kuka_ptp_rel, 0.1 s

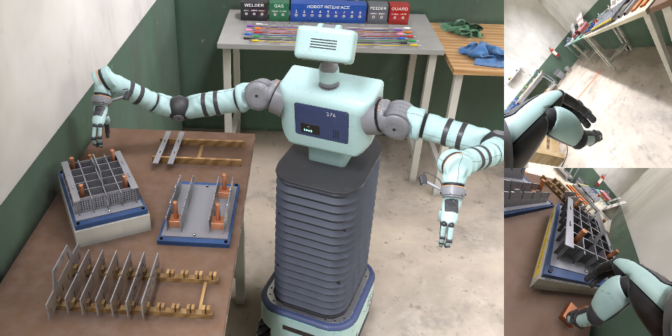R joints 30 70 42 63 111 -126 3, 438 -657 135, 0 2 -100, 97 23 0, 52, tips 13 7 105, 18 72 105, 4 72 106. L joints 0 87 23 115 88 -80 64, 478 469 114, 9 1 -100, -96 -25 -9, 14, tips 12 -26 105, 17 -52 106, 4 -53 106. Torso joints 180. Base. Camera 1829 542 1105, -77 -36 -52, -42 91 0

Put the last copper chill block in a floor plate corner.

R: PTP_REL {A1 5.87, A2 0.93, A3 -2.63, A4 -8.90, A5 -4.93, A6 3.58, A7 -6.89}
R: GRIP(52.6)
L: PTP_REL {A1 -0.07, A2 -0.04, A3 0.10, A4 0.03, A5 0.01, A6 -0.03, A7 0.00}
L: GRIP(14.0)
